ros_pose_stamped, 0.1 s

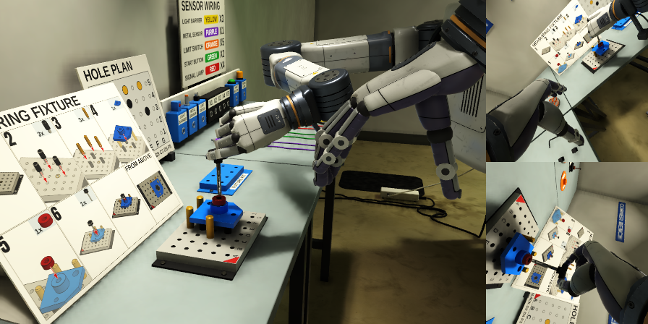R 556 -21 167, 67 -57 -47, 66 76 1, 17, tips 15 24 124, 15 68 125, 7 45 62, -10 43 56, -22 41 51. L 397 340 252, 0 0 -100, -87 50 0, 96, tips 15 12 123, 21 -106 124, 4 -106 125, -13 -107 122, -28 -104 102. Base. Camera 574 743 415, -7 -94 -33, -100 8 -1
right_pose: {position: {x: 0.5556, y: -0.0210, z: 0.1671}, orientation: {x: 0.303, y: 0.803, z: -0.175, w: 0.482}}
right_gripper: {position: 0.0174}
right_thumb: {thumb_x: 0.0154, thumb_y: 0.0241, thumb_z: 0.1239}
right_index: {index_x: 0.0152, index_y: 0.0680, index_z: 0.1250}
right_middle: {middle_x: 0.0066, middle_y: 0.0449, middle_z: 0.0623}
right_ring: {ring_x: -0.0100, ring_y: 0.0432, ring_z: 0.0557}
right_little: {little_x: -0.0217, little_y: 0.0414, little_z: 0.0507}
left_pose: {position: {x: 0.3975, y: 0.3397, z: 0.2519}, orientation: {x: 0.502, y: -0.865, z: 0.002, w: 0.000}}
left_gripper: {position: 0.0960}
left_thumb: {thumb_x: 0.0150, thumb_y: 0.0120, thumb_z: 0.1231}
left_index: {index_x: 0.0211, index_y: -0.1057, index_z: 0.1242}
left_middle: {middle_x: 0.0040, middle_y: -0.1062, middle_z: 0.1253}
left_ring: {ring_x: -0.0125, ring_y: -0.1069, ring_z: 0.1215}
left_little: {little_x: -0.0281, little_y: -0.1044, little_z: 0.1022}
base: {forward: 0.0000, left: 0.0000, turn_left: 0.000}

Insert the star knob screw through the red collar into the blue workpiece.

right_pose: {position: {x: 0.5556, y: -0.0211, z: 0.1632}, orientation: {x: 0.301, y: 0.803, z: -0.178, w: 0.483}}
right_gripper: {position: 0.0025}
right_thumb: {thumb_x: 0.0168, thumb_y: 0.0433, thumb_z: 0.1185}
right_index: {index_x: 0.0177, index_y: 0.0501, index_z: 0.1195}
right_middle: {middle_x: 0.0066, middle_y: 0.0449, middle_z: 0.0622}
right_ring: {ring_x: -0.0102, ring_y: 0.0435, ring_z: 0.0554}
right_little: {little_x: -0.0210, little_y: 0.0406, little_z: 0.0515}
left_pose: {position: {x: 0.3974, y: 0.3382, z: 0.2524}, orientation: {x: 0.502, y: -0.865, z: 0.002, w: 0.000}}
base: {forward: 0.0000, left: 0.0001, turn_left: 0.000}
